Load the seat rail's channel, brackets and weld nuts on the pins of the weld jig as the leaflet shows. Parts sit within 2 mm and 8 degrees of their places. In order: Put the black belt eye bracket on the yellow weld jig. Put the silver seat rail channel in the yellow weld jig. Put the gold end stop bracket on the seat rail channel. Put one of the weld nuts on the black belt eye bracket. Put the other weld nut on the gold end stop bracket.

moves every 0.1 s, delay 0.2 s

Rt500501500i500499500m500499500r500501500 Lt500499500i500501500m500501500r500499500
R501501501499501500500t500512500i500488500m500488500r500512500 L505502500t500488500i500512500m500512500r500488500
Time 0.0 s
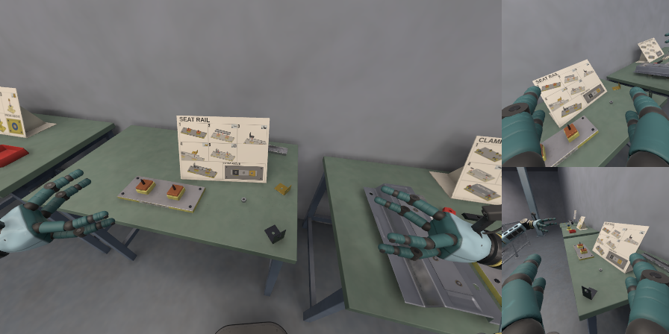C544 R573580295411507546546508588112t519434631i519566631m481566631r481434631e586616215 L412579306567507574570525434112t519566631i519434631m481434631r481566631e402604200

R503503504497503501500 L512505500t500488500i500512500m500512500r500488500
R505506508494506501500t500511499i500489499m500489499r500511499 L523512504t500489500i500511500m500511500r500489500
R508510513490508502500t500511499i500490499m500490499r500510499 L533519510t500489500i500511500m500511500r500489500
R511512517487511502500t500511500i500489500m500489500r500511500 L541525518t500489500i500511500m500511500r500489500
R512514520485513502500t500506501 L544529526t500489500i500511500m500511500r500489500
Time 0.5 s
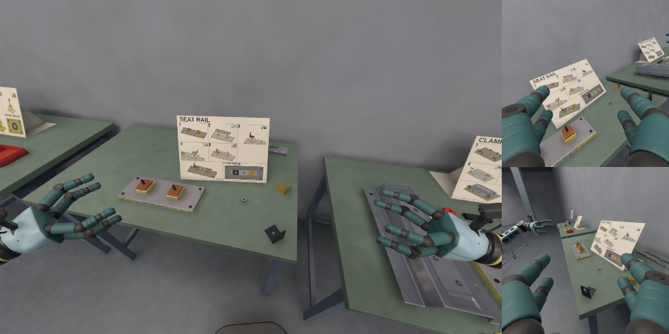C544 R574582297413508549550512586089t519448631i519553631m481553631r481447631e586616215 L417582307567507574570525434090t519553631i519446631m481446631r481554631e404604199

R513515522484514502500t500518499i500472498m500472498r500528498 L545529531499500501500t500489500i500511500m500511500r500489500
R513515522483515503500t500505500i500493500m500493500r500507500 L546528533497500503500t500489500i500511500m500511500r500489500e485500520
R513515522483515503500t500515498i500478497m500478497r500522497 L547525533493501506500t500489500i500511500m500511500r500489500e472491528
R513515521484515503500t500492500i500511500m500511500r500489500 L549523533489501510500t500488500i500512500m500512500r500488500e460482540
R513514522484515502500 L551521531487502512500t500488500i500512500m500512500r500488500e458477550
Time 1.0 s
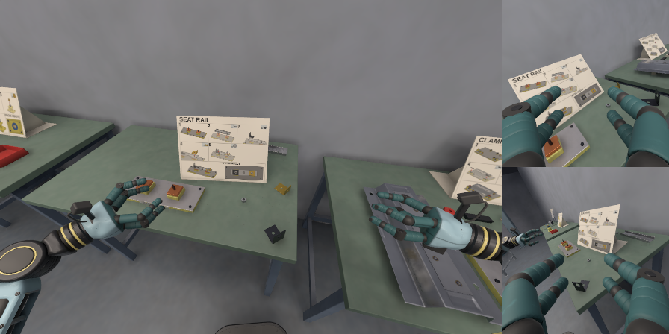C544 R579588306423518561563533570052t519464631i519533631m481533631r481467631e589614213 L436594319567509574570525433056t519535631i519462632m481462632r481538632e404607203

R512515522484515502500 L553519527487502513500t500488500i500512500m500512500r500488500e467482557
R512515522484515502500 L555518520487501512500t500494499i500511499m500511499e486496557
R513515522484515502500 L558516513487501512500t500496499i500506499m500506499r500494499e507512555
R514514521484514502500 L560515506488501511500t500497499i500504499m500504499r500496499
R514514521484514502500 L561514499488501511500t500492498i500510497m500510497r500489496
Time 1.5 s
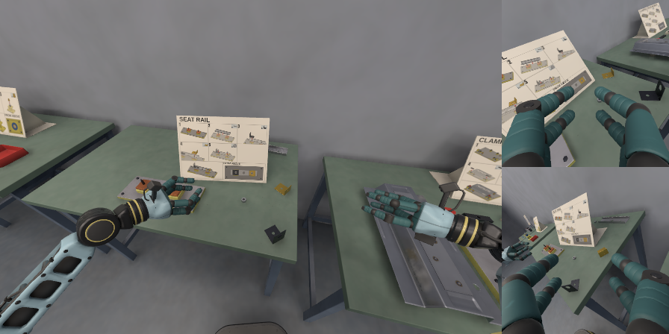C544 R585595316436532570574550545069t519457631i519542631m481542631r481458631e594611213 L459603331566533568564523427024t519519631i519479631m481479631r481522632e391601224

R513514521484515503500 L560515492488501511500t500497499i500506498m500506498r500494498
R512514522483515503500 L559516484487502511500t500494498i500512496m500512496r500487496
R512514522483515502500 L556517476486502512500t500504502i500496502m500496502r500503502
R512514522484515502500 L552518469485503512500
R512513521485514502500 L547518463485503513500
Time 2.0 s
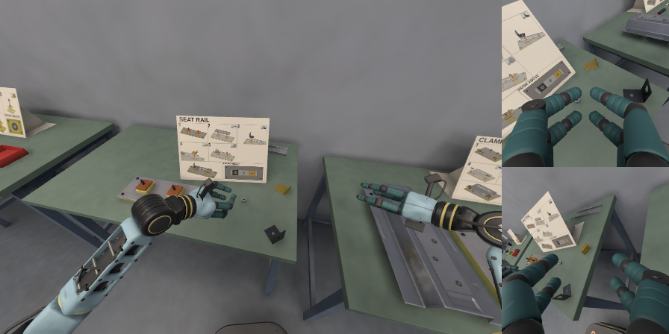C544 R590602326449547572578561515070t519457631i519543631m481543631r481457631e601607217 L485611329560555558559519421007t519513629i519489628m481489628r481511628e404611244

R511512520485514502500 L541520460484503513500t500502500r500504501
R509510516487512501500 L541521467483504514500
R507508512490509501500 L545522481483504514500
R504504507494505500500 L549522494483504514500
R502502503497503500500 L550521500483503513500
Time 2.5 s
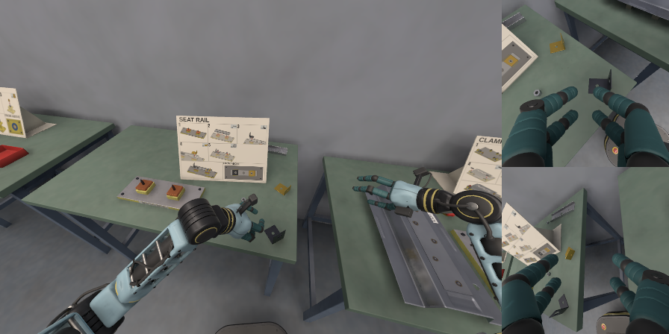C544 R595609335462562569576563486070t519457631i519543631m481543631r481457631e610602225 L505621314548578540552511415020t519518631i519482631m481482631r481518631e420616255

L543517501486503511500
R499499499 L533512501490503508500
L519507500494502504500
L508503500
hold
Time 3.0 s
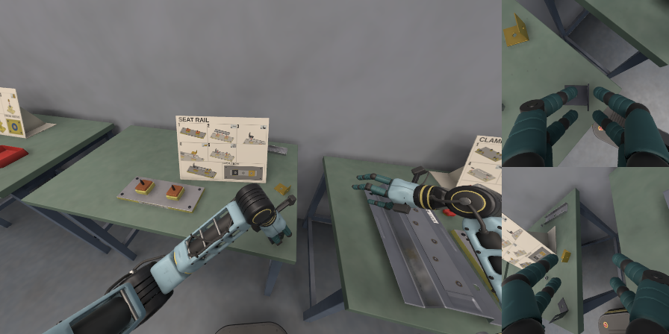C544 R596610336464564567575563480070t519457631i519543631m481543631r481457631e611600227 L523629314535592520547502412020t519518631i519482631m481482631r481518631e443613268

hold
hold
hold
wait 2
R498498498
hold
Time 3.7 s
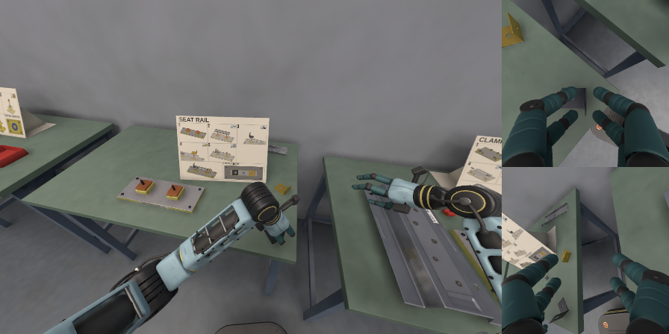C544 R596610337464564567575563480070t519457631i519543631m481543631r481457631e611600228 L525630314535592518547500412020t519518631i519482631m481482631r481518631e446612269

R498498498
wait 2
R500500499499501501500 L498505498
R501500500498503502500 L498512498
R502501501496507503500 L498520498
R504501503494511504500 L499525498499500500500t500496500i500505500m500505500r500495500
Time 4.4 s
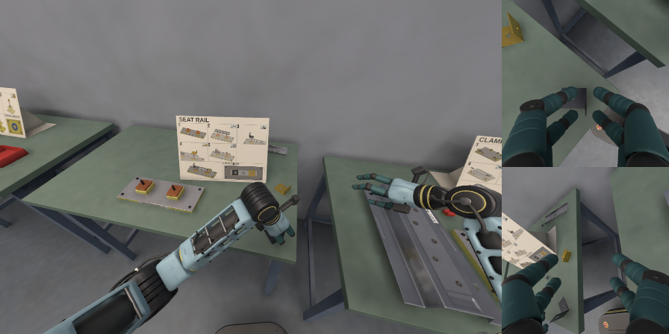C544 R596609336464564567575563480070t519457631i519543631m481543631r481457631e611600227 L525630314535592518547500412020t519518631i519482631m481482631r481518631e446612269

R505501504493513505500 L499524498
R507501504492515505500 L499520499t500496500i500505500m500505500e496503497
R507502504491516505500 L499514499t500496500i500505500m500505500r500495500
R507502504491516506500 L499509499t500496500i500505500m500505500r500495500
R507502504491516506500 Lt500496500i500505500m500505500r500495500
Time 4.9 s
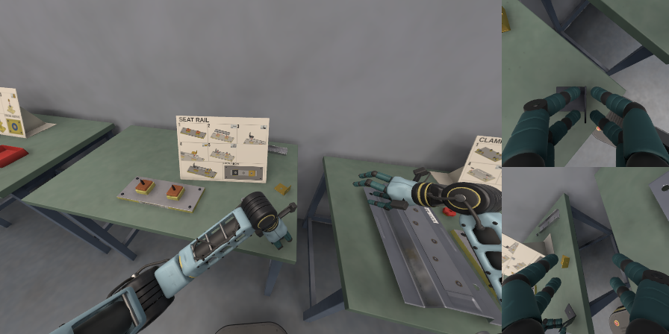C544 R598610338470568567567565464070t519457631i519543631m481543631r481457631e613599229 L525640313534592518547499412012t519514631i519486631m481486631r481514631e444614266

R507502504491516506500 Lt500495500i500505500m500505500r500495500
R507502505491516506500 Lt500495500i500505500m500505500r500495500
R507502505491516506500 L499500499t500495500i500502500m500502500r500499500
R507502505491516506500 Lt500489494i500518490m500518490r500483490
R507502504491515505500 L499500499t500479486i500534475m500534475r500467476
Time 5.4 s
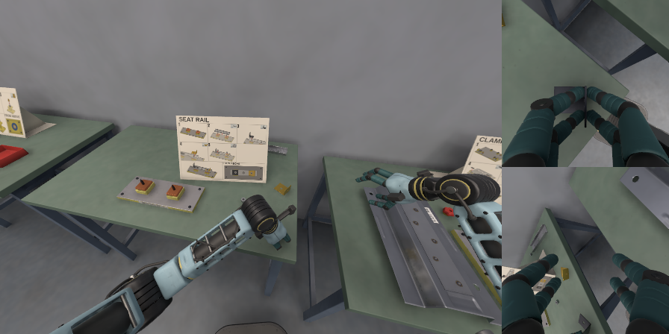C544 R602612340479575563549564440070t519457631i519543631m481543631r481457631e615597234 L525642313534592518547499412000t519508631i519492632m481492632r481508631e443614266

R507502505491516505500 L499497499t500471478i500543460m500543460r500458462
R507502504491516506500 L499491499t500472479i500542462m500542462r500459463
R507502504491516506500 L498477499500499500500t500473480
R507502504491516506500 L494463500500498500500
R508502505491516506500 L484450503501497500500r500460464
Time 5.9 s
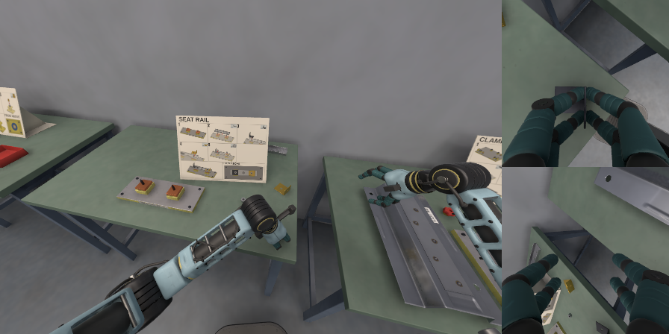C544 R606613343486582556527557422070t519457631i519543631m481543631r481457631e617593240 L525641313534592518547499412000t519506629i519494631m481494630r481506630e443614266

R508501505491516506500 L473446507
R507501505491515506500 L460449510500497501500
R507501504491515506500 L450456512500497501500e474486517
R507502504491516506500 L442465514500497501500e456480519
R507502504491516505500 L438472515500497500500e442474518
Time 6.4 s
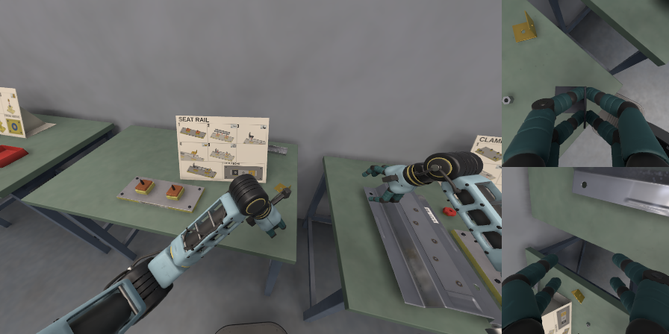C544 R609615345490588546501547412070t519457631i519543631m481543631r481457631e619589246 L517622315534592519550500413000t519506629i519494630m481494630r481506630e442611270

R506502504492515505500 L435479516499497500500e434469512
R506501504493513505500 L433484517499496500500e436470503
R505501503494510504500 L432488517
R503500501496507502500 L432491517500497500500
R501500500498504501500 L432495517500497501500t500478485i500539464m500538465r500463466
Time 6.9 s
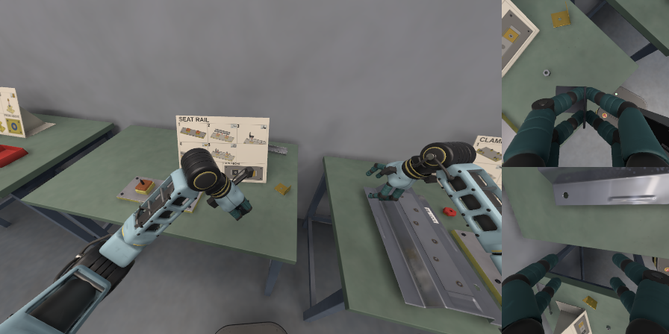C544 R613616347491593536477534409070t519457631i519543631m481543631r481457631e619587253 L491611322533592521554500416000t519505629i519494631m481494630r481506630e419601275

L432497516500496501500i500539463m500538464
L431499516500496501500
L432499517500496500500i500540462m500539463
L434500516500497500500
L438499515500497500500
